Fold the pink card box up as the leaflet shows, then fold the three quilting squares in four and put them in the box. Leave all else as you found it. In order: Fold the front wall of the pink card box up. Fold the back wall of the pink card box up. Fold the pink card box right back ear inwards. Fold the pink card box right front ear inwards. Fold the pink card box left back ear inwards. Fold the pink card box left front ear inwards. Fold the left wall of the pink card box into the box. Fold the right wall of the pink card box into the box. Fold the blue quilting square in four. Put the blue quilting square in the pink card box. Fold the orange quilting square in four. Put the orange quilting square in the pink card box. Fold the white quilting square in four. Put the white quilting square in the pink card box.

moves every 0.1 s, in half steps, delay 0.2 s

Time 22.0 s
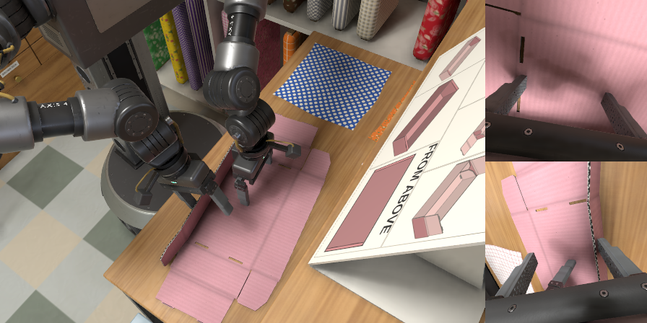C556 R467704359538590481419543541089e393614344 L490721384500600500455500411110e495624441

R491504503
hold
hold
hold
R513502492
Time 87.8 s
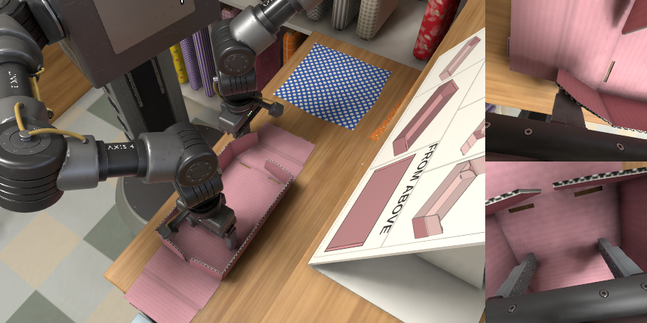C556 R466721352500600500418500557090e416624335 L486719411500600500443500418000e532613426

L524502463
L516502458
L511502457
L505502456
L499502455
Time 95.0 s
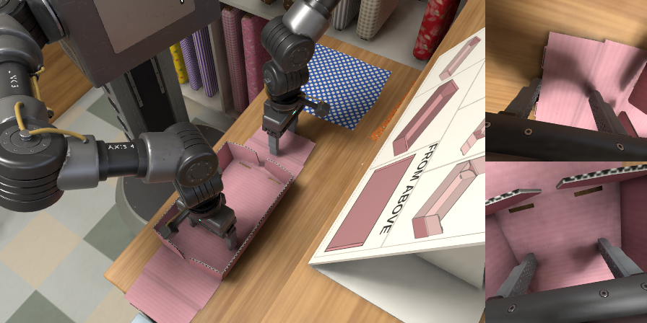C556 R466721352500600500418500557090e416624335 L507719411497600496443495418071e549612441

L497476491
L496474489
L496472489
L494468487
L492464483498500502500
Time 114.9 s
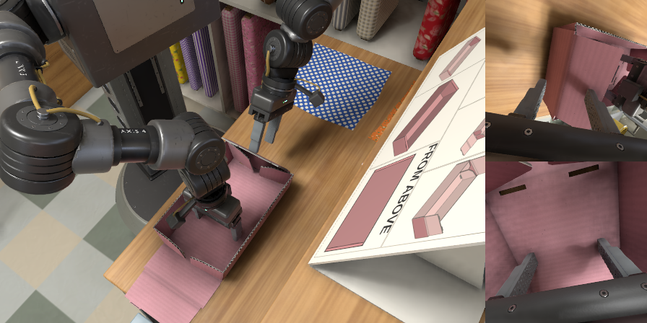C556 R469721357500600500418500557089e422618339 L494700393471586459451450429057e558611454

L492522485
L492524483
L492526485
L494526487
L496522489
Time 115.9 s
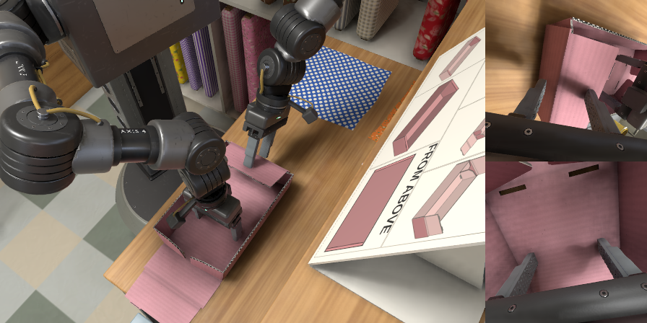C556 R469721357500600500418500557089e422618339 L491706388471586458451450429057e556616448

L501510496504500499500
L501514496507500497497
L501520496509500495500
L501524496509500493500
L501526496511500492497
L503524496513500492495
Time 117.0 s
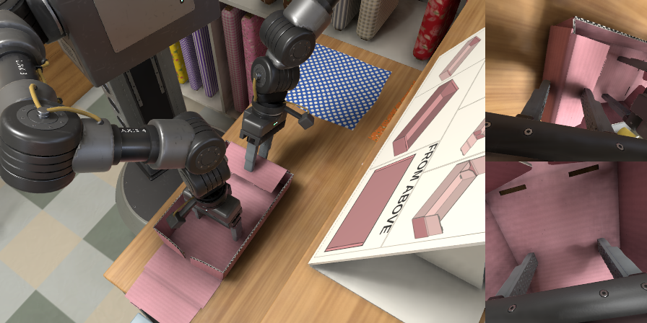C556 R469721357500600499418500557089e422619339 L491709388478592468448461424046e549613441

L506544503524500485494
L506548503524500485500
L507552505524500485492
L507554505524500485500
L509556507522500485489
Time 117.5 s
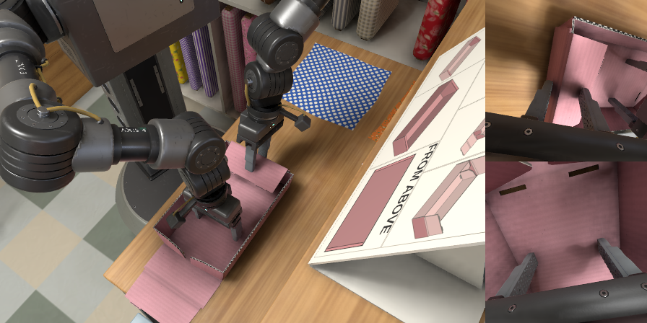C556 R469721357500600499418500557089e422619339 L491709389486596478445474421038e543609435

L509558507522500485500
L504534499518500489494
R500520500 L506508503514500490500
L504506501511500494490
L506506503509500493500
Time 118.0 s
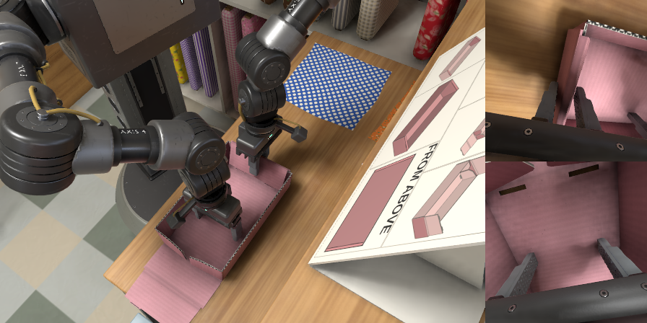C556 R469721357500600500418500557089e422619339 L492716390494599491443489418023e535612429

L504506503509500495491
L506508503509500495500
L506508503507500495500
L506508503505500497500
L506508503505500497500
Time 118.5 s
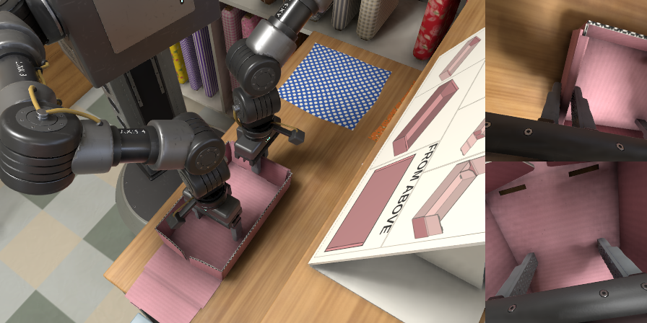C556 R469721357500600500418500557089e422618338 L493716391499600498443498418014e531611426

hold
L504506501502500500497
hold
hold
hold
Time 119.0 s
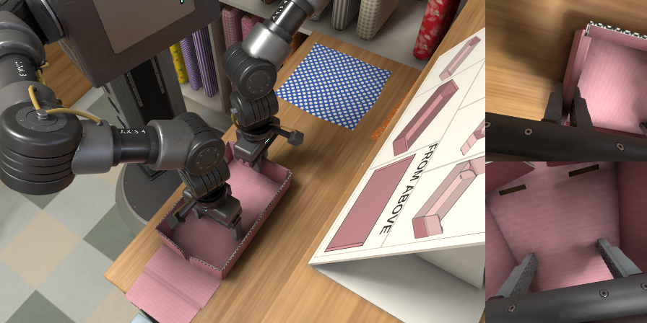C556 R469721357500600500418500557089e422618338 L493717391500600500443500418011e530611425

hold
hold
L502504498500500500497
hold
hold
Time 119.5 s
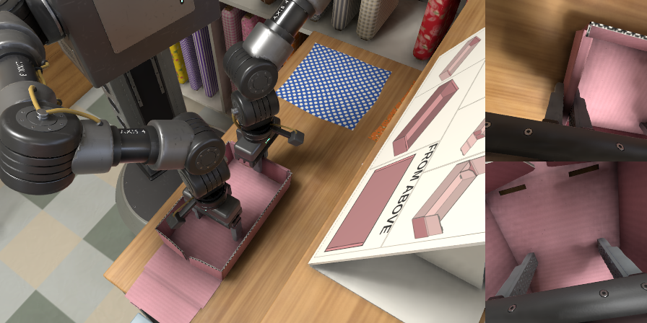C556 R469721357500600500418500557089e422618338 L493717392500600500443500418009e530611425

L501504496500500500497
hold
hold
hold
L501508496
L501510496
L501514496e496502497
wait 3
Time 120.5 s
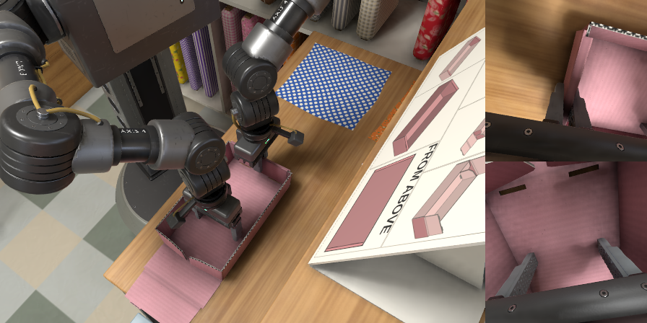C556 R469721357500600500418500557089e422619338 L493717392500600500443500418009e529610425

hold
L501512496
L501508496500500500516
L501506496
L502502498
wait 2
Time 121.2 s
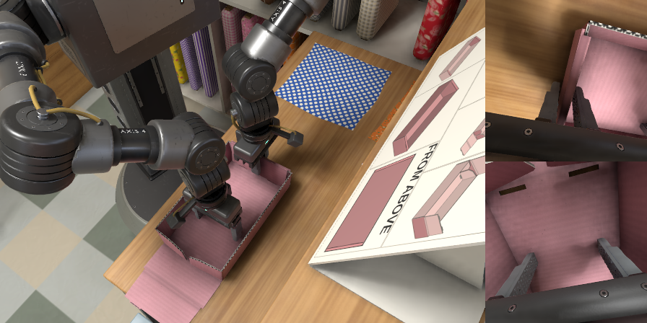C556 R469721357500600500418500557089e422618339 L493717391500600500443500418025e529611425

hold
hold
L496500501507500509497
L491498507513500518500
L484496510518500527500
L482496513522500532500
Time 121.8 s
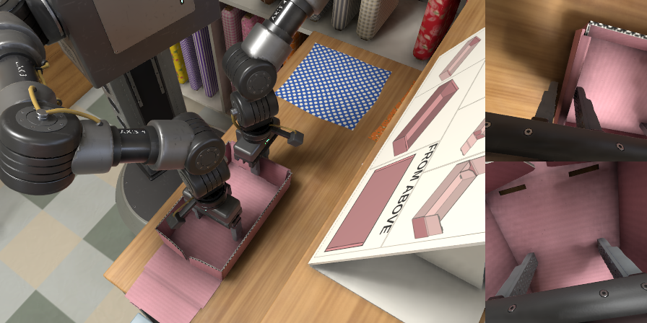C556 R469721357500600500418500557089e422618338 L492717392497600502443500418023e531611426

L482496513522500532500
L482496511522500532496
L484496512522500530500
L484496510522500530500
L486498510520500529500
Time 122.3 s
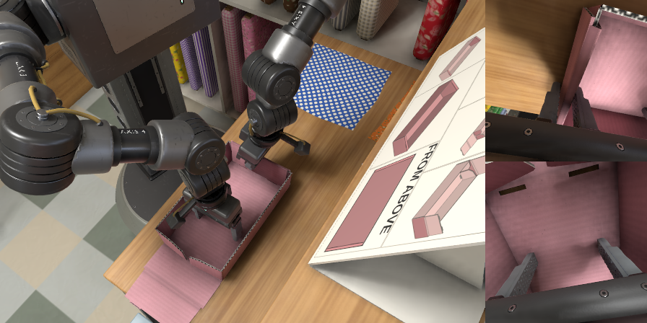C556 R469721357500600500418500557089e422618338 L488715395473595518443499418019e536617428

L486496510520500529496
L488496510520500527500
L489496508518500525500
L491498507515500520500
L493500505512500516500
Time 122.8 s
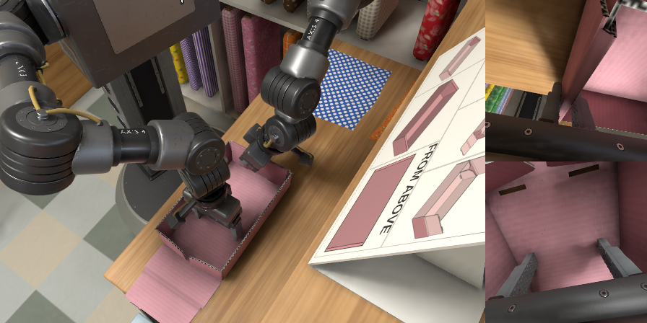C556 R469721358500600500418500557089e422618338 L484713397451580533443499418015e538623428

L497500504508502511500
L500502502
hold
L502504500502500498496
hold
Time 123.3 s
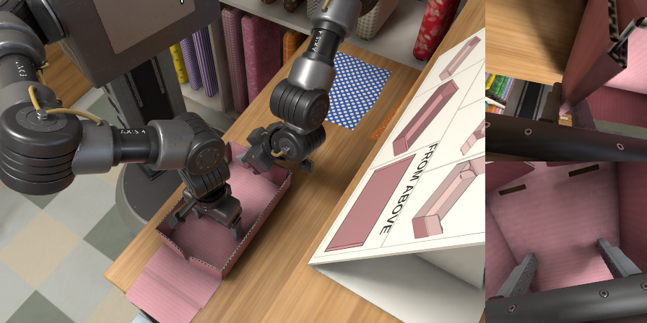C556 R469721358500600500418500557089e422618338 L483713398444574538443499418015e537626427

L502502500500500498496
L502502500500500500497
hold
L502502500500500500497
hold
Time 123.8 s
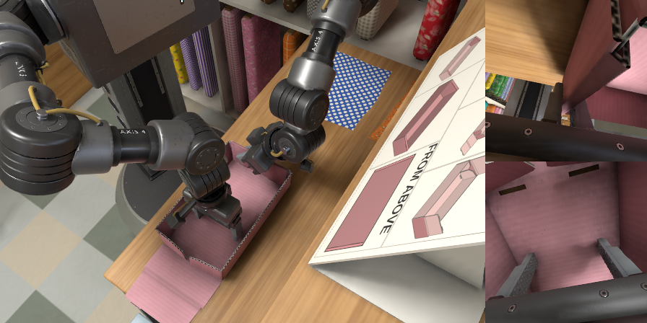C556 R469721358500600500418500557089e422618338 L483713398444574538443499418011e538626427

L500502498
hold
L500502498502500500497
hold
hold
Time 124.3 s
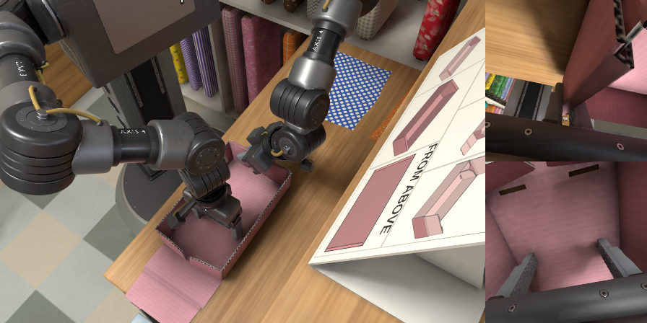C556 R469721358500600500418500557089e422618338 L483713398445574537443499418009e538626428

hold
hold
hold
L500506498
L500510498
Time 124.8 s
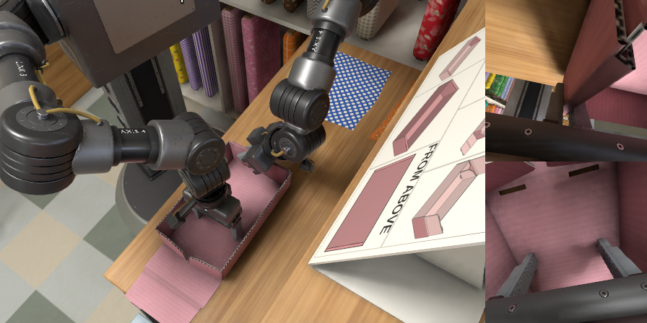C556 R469721358500600500418500557089e422618338 L483713398445574538443500418009e537626427

L500516498
L500520498
L500526498
L500530498
L500532498
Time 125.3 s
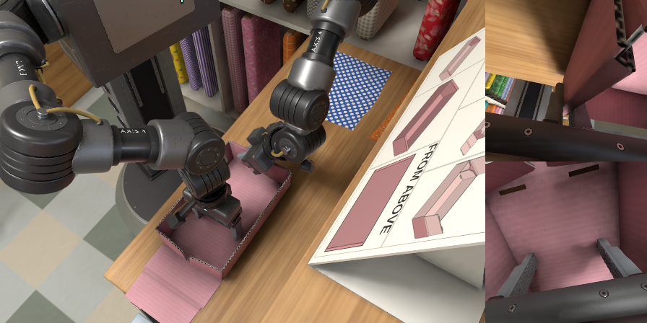C556 R469721358500600500418500557089e422619339 L483714398445574538443500418009e537627427

L500534498
L500536498
L500536498502500502500
hold
L498530500
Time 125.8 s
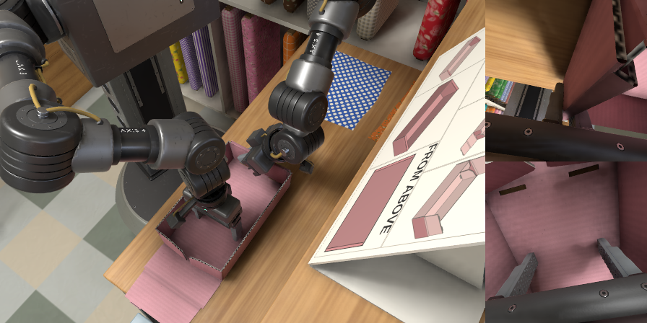C556 R469721358500600500418500557089e422619339 L483716398447576537443500418010e536627427

hold
hold
hold
hold
hold
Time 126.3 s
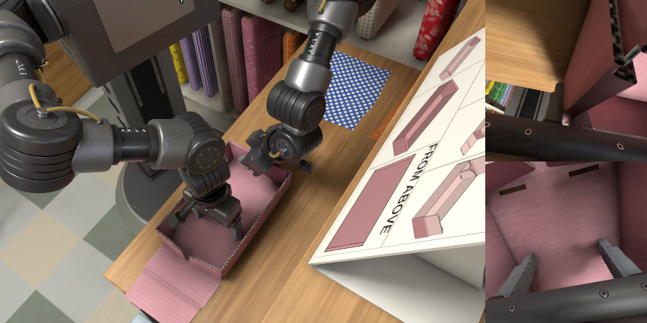C556 R469721358500600500418500557089e422619339 L484716398448577536443500418009e536627427

hold
hold
hold
hold
L498522500507498509507
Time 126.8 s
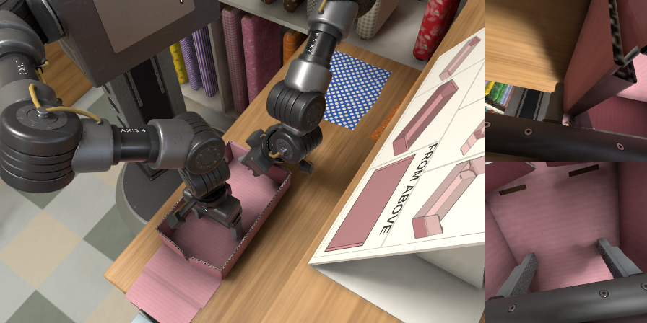C556 R469721358500600500418500557089e422619339 L484716398448577536443500418009e536627427

L498516500507498509521
L498512500
L498504502507500509512
L498500502
L498496502507500509503
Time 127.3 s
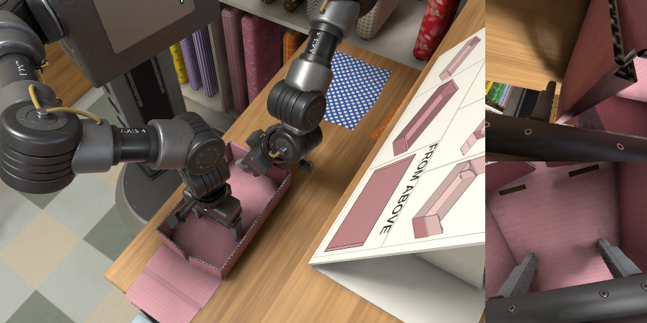C556 R469721358500600500418500557089e422619339 L483716398448577535443499418035e537627427

L498492502
L500490502
L500488500504502503500
L502490498
hold
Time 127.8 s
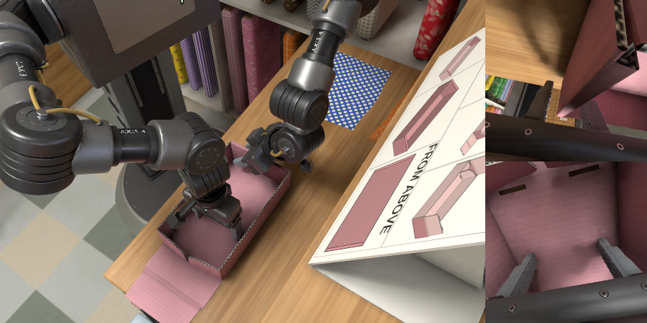C556 R469721358500600500418500557089e422618338 L483713398445575537443499418038e538626427

L502500498502500500503
hold
hold
hold
hold
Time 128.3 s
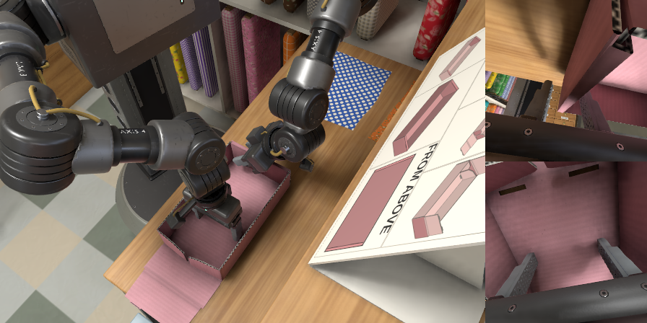C556 R469721358500600500418500557089e422618338 L483712398445574538443500418041e537625427

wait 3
L500504498
hold
L500504498
hold
hold
R497520495 L501496492498500498500
R494520489 L500490488497500495503
R490520484 L498482486495500493500
R487520478 L496480485495500493504
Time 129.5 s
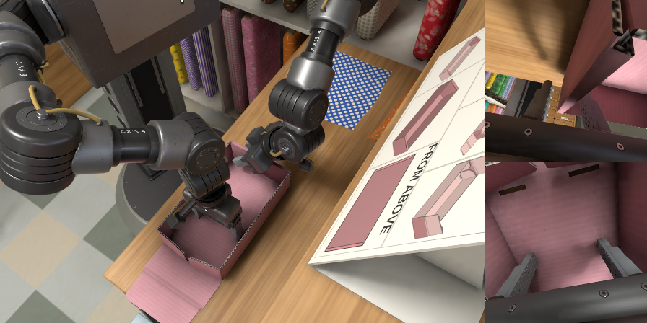C556 R469721358500600500418500557089e421619338 L483712398446575538443500418041e537624427

R485520476 L497478481493500491500
R483518477498500502496 L499480482494500489503
R486502484500504502500 L503476482492500487500
R490482488498508502490 L504474484492500487503
R493460495500512500500 L508470485490500484500
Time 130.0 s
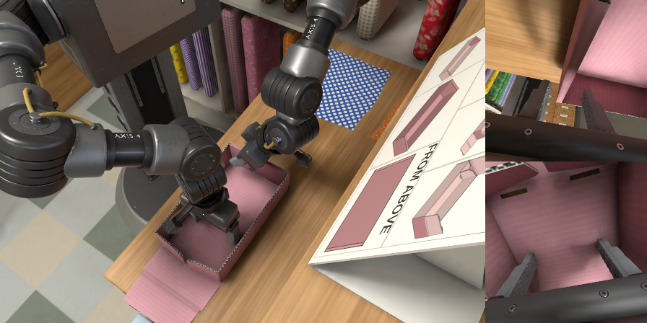C556 R467721355500600500418500557085e418618337 L482707395452581534443500418048e535618427

R496440499498512500492 L510472487488500484504
R496438501500514500500 L510476487487500482500
R496442497500518500491 L508484485487500482505
R492450489502522500500 L503492478487500480500
R485456482504524499489e464470495 L498500471487500480506
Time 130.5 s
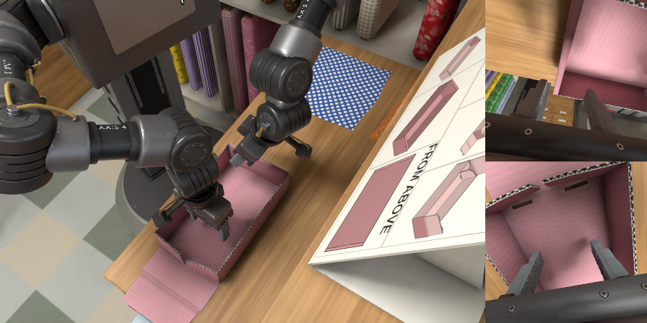C556 R466709353500600500425500566061e414611337 L485700391464590525443500418060e533609428

R474458468509530497500e445476488 L489504464485500480500
R466458456511534496489e430480483 L486506457485500480505
R459462447513538494500 L481506455485500478500
R456466443515538494491 L481506453485500478504
R454476443515540494500 L480506457487500480500
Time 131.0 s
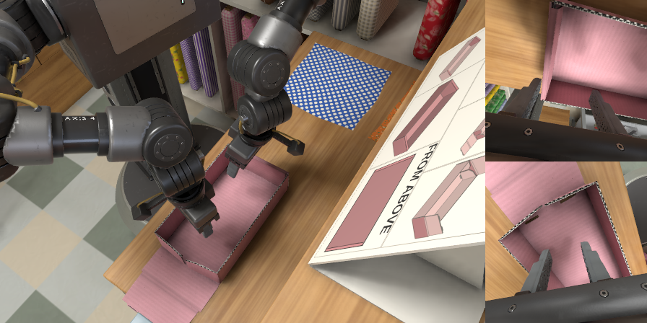C556 R460699345504600506444497583039e401605334 L482701382480597514443500418071e524605424

R456484445515538494492 L485508463488500484500
R459494449517536494500 L490516470490500486500
R459500451517536494492 L494524475490500488504
R457506451519534495500 L495536481492500489500
R455510449519536495495 L494546483492500489500
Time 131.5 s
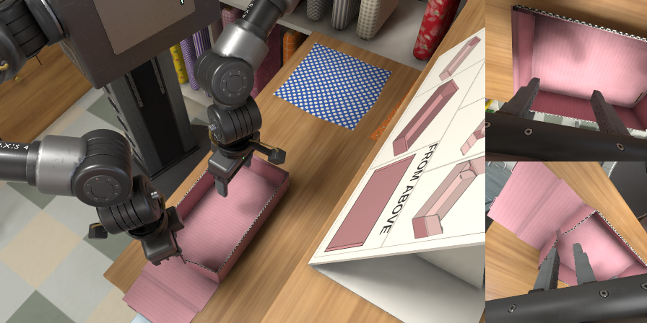C556 R449695333512598517472487595014e382609330 L479704374494600504443500418079e513605419

R455512449521534495500e446524496 L496552487
R457516451521534495493e454526497 L498550490497500495500
R458518453521534495500e460528498 L501546494
R460520456521534495500e462532498 L500544500498500498500
R464518458521532495500 L498540500
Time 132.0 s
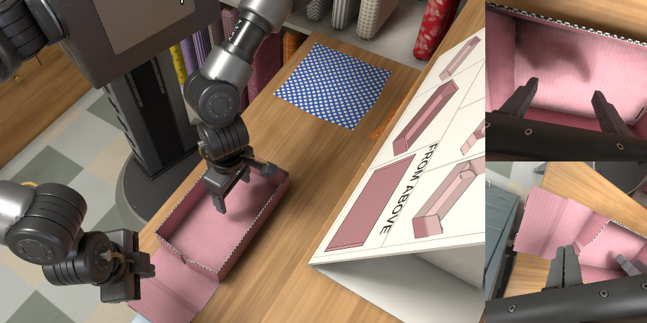C556 R439698322522593528496472596000e369616329 L478714370499600501443500418079e508613415

R467522463521532497500 L498536500
R473526468523532497500 L500532500
R478532472522532499500 L502526502
R480540473525532498500 L502524502500500500503
R484548473525532498500 L502524502500500500503
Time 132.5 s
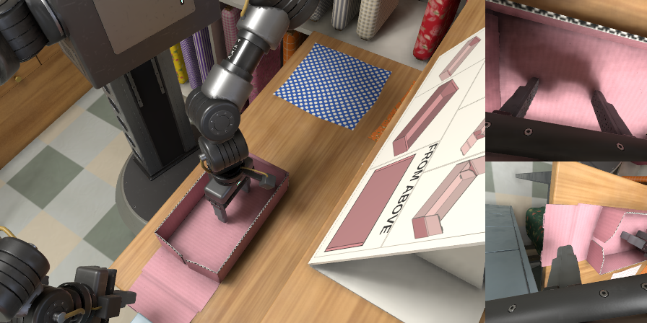C556 R431703313534587537520455587000e363623329 L478721370500600500443500418078e507617413

R485552476524530500500 L502524502500500500503
R487552476522528499500 L502524502502500500503
R491544480520524499500
R492536485516518498500
R498522490510512500500 L502524502500500500500
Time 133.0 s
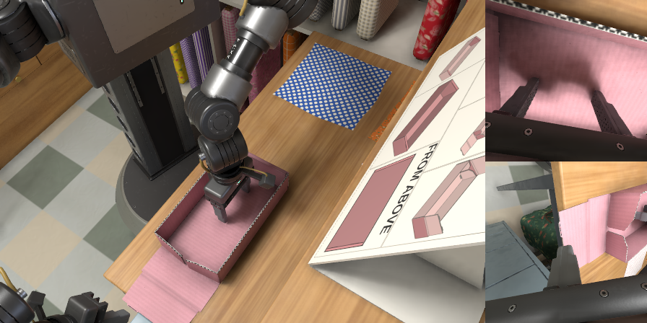C556 R427714307545578543539440569000e364634328 L478721370500600500443500418078e507617413

hold
hold
hold
hold
hold
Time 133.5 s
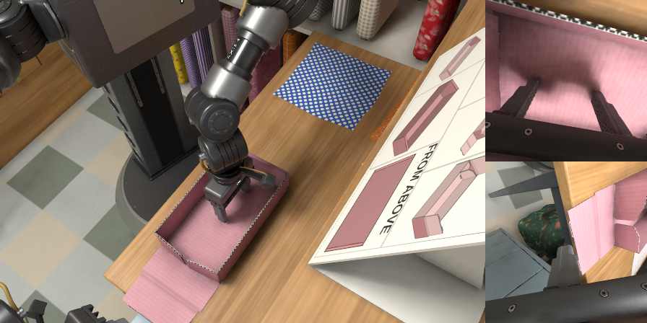C556 R426717306548576544544435563000e364637328 L478721370500600500443500418078e507617413

R503504494
hold
hold
R503502496
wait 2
R506508501
R510516503
R513524506
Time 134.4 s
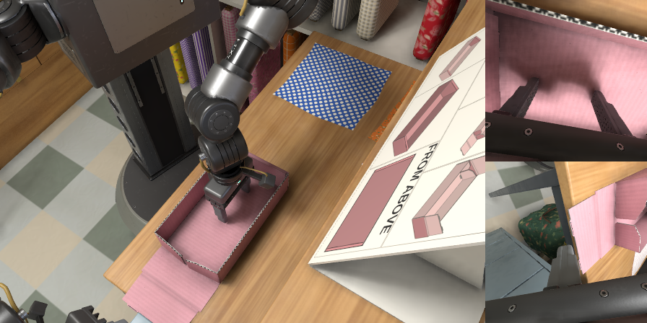C556 R426718305548576544544436563000e365637328 L478721370500600500443500418078e507617413

R515526506
R517526507
R515524506
R511522506
R509520505
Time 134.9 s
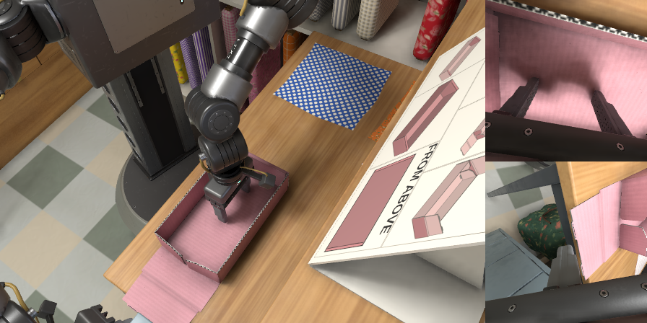C556 R429723307548576544544435563000e367641328 L478721370500600500443500418078e507617413

R507518507
R509512507
R507508507
R509504507
R509502507
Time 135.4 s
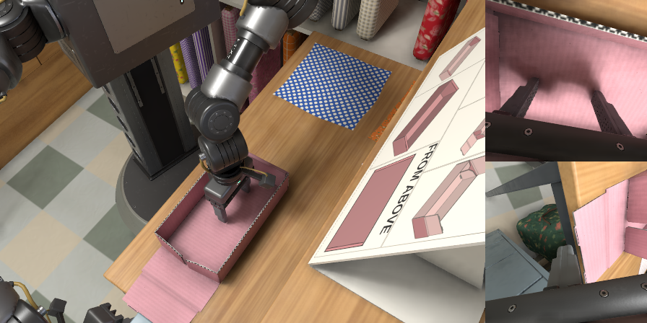C556 R431726310548576544544435563000e366643328 L478721370500600500443500418078e507617413

R509500507
R506498503
R502496500
R500490498
R500486498
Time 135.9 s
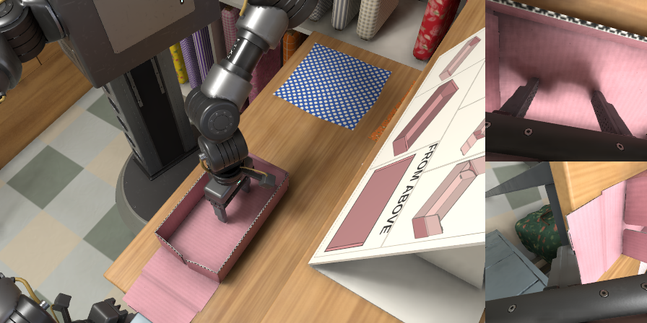C556 R432726311548576544544436563000e365643328 L478721370500600500443500418078e507617413

R502484498
R502482498
R504478499500498502500e500476498
R506474501499498504500
R510474503499496506500
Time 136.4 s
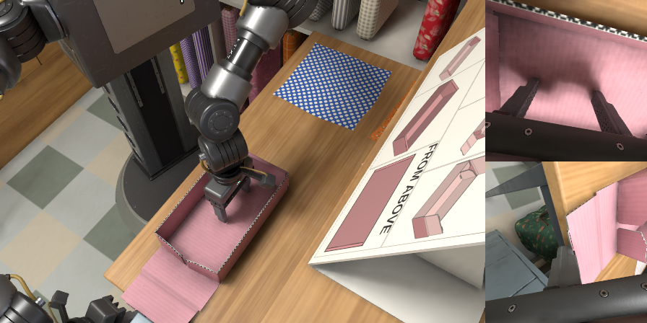C556 R432721311548576544544436563000e364640328 L478721370500600500443500418078e507617413

R512474504497496508500
R515474506497496508500
R515474508497496508500
R515476508499496508500
R517478509497496508500
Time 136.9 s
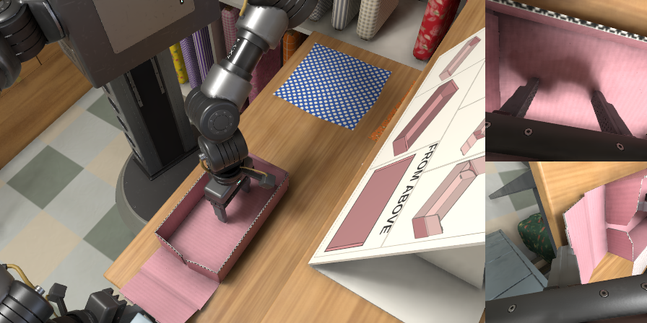C556 R434714313542580544546440566000e366634328 L478721370500600500443500418078e507617413

R517478511497496508500
R519478511497496508500
R518476513499496508500
R520476513497498508500
R518476515497496510500
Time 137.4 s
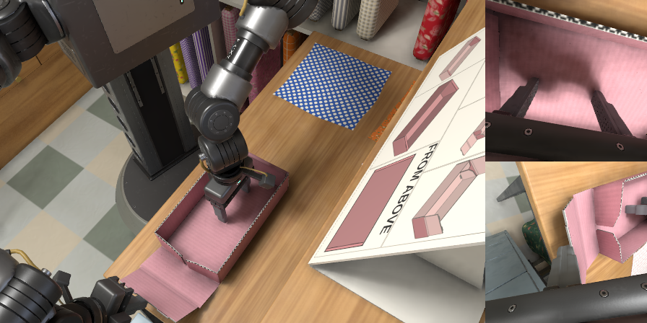C556 R437709315536583543547444568000e369629327 L478721370500600500443500418078e507617413

R520478513497496510500
R520478515499496508500
R522480515499498506500
R522482517
R523486520
